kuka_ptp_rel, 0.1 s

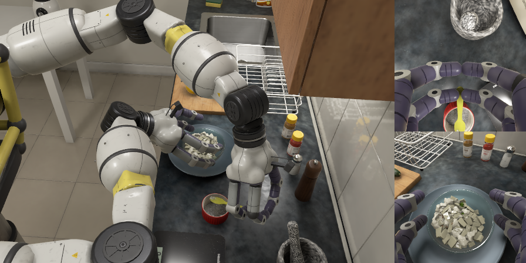R joints 92 0 -97 104 -147 80 2, 713 241 88, 77 30 -56, 36 -93 0, 133, tips 29 -86 236, 29 73 235, -29 88 234, -29 -88 235. L joints 106 10 -106 70 -68 62 -69, 853 -80 109, 17 -34 -93, -59 -78 18, 0, tips 29 13 210, 29 -10 210, -29 -14 211, -29 15 211. Torso joints 618. Camera 635 -623 987, 4 71 -71, 100 -4 2

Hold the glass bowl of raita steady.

R: GRIP(133.7)
R: SET_thumb({thumb_x 0.0, thumb_y -0.9, thumb_z 0.0})
R: SET_index({index_x 0.0, index_y 1.5, index_z 0.0})
R: SET_ring({ring_x 0.0, ring_y -0.9, ring_z 0.0})
